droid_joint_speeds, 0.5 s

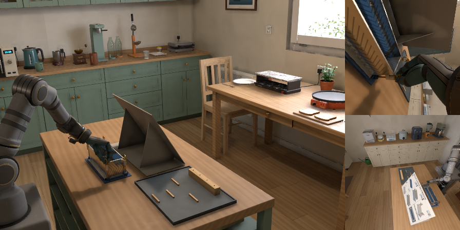R joints -20 30 27 111 -79 64 91, 454 182 93, 7 -49 -87, 99 -5 11, 1, tips 12 31 105, 18 44 106, 3 45 105. Torso joints 577. Base. Camera 66 -1125 716, 45 84 -31, 87 -48 -4

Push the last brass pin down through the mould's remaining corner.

[0.00, 0.00, 0.00, 0.00, 0.00, 0.00, 0.00, 0.85, -0.002, -0.021, 0.002, 0.000, 0.018, 0.001, 0.000, 0.018, 0.001, 0.000, 0.000, 0.000, 0.000]
